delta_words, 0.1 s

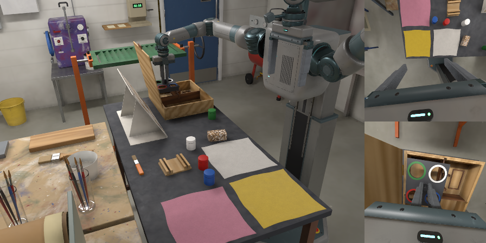R -132 657 1767, 0 100 0, 94 0 34, 15. L 330 350 952, 0 100 0, -45 0 89, 128. Base. Camera 791, -2 47 88, 100 4 0

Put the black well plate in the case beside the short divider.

R left 12 down 10 away 8 tipaway 0 close 15 L right 0 tipaway 0 B500500500
